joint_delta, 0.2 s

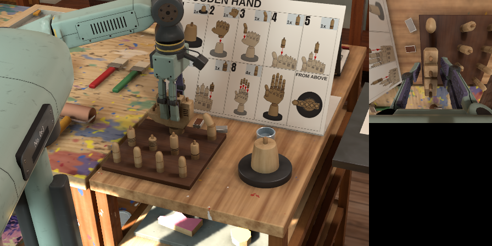R joints -19 102 79 98 76 99 28, 654 -265 80, 0 0 -100, -94 34 0, 46. Torso joints 619. Base. Camera -573 -428 799, 84 10 -53, 8 -100 -6

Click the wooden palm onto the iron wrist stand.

R500500500500500500500460 B500500500
